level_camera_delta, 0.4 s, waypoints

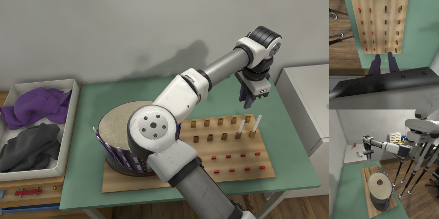R 221 615 490, 1 100 -1, -29 1 96, 22. Base. Camera 868, -4 79 61, 100 6 0

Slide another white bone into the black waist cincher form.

R572546512502525500500 B500500500
